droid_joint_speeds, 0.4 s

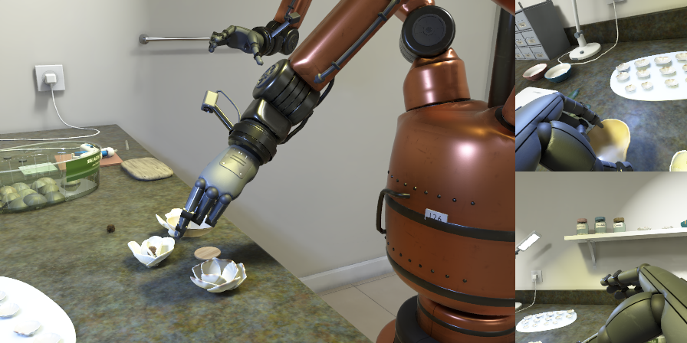R joints 38 16 -6 128 -81 -69 72, 437 -283 282, 44 80 -42, 87 -25 43, 81, tips 13 -10 103, 18 89 104, 3 90 105, -11 90 102. L joints -9 61 -3 82 72 -32 -20, 687 106 91, 42 -31 -85, -61 -80 -1, 31, tips 13 -9 104, 12 -67 105, 5 -37 55, -8 -35 48. Torso joints 229. Camera 864 659 328, -43 -86 -28, -89 45 0

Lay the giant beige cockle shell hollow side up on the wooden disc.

[0.00, 0.00, 0.00, 0.00, 0.00, 0.00, 0.00, 0.00, 0.000, 0.000, 0.000, 0.000, 0.000, 0.000, 0.000, 0.000, 0.000, 0.000, 0.000, 0.000, 0.13, -0.25, 0.18, 0.73, -1.13, 0.00, 0.67, 0.81, 0.000, 0.000, 0.000, 0.000, 0.000, 0.000, 0.000, 0.000, 0.000, 0.000, -0.002, 0.000, 0.000]
